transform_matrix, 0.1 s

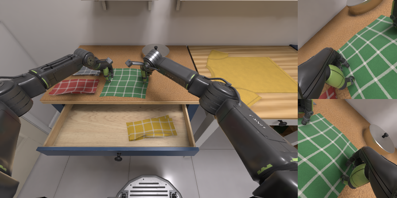R 658 31 816, -3 8 -100, 98 17 -2, 15, tips 15 25 124, 15 68 125, 6 43 74, -10 41 66, -22 39 60. L 673 229 815, -3 -9 -100, -98 18 2, 16, tips 15 -25 124, 15 -68 125, 6 -43 74, -10 -40 66, -21 -39 59. Base. Head 0 50. Camera 101 1 1307, 64 0 -77, 0 -100 0
right matrix: -0.170 0.985 -0.033 0.658 0.982 0.172 0.075 0.031 0.080 -0.020 -0.997 0.816; gripper: 0.015; thumb: 0.015 0.025 0.124; index: 0.015 0.068 0.125; middle: 0.006 0.043 0.074; ring: -0.010 0.041 0.066; little: -0.022 0.039 0.060
left matrix: -0.179 -0.983 -0.033 0.673 -0.980 0.182 -0.086 0.229 0.090 0.017 -0.996 0.815; gripper: 0.016; thumb: 0.015 -0.025 0.124; index: 0.015 -0.068 0.125; middle: 0.006 -0.043 0.074; ring: -0.010 -0.040 0.066; little: -0.021 -0.039 0.059
base: 0.000 0.000 0.000
head: -0.002 0.874

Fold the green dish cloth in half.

right matrix: -0.170 0.985 -0.035 0.657 0.982 0.172 0.074 0.031 0.079 -0.022 -0.997 0.814; index: 0.015 0.068 0.126; little: -0.021 0.039 0.060
left matrix: -0.179 -0.983 -0.036 0.672 -0.980 0.182 -0.085 0.229 0.090 0.020 -0.996 0.814; gripper: 0.015; middle: 0.006 -0.044 0.074
head: -0.004 0.874
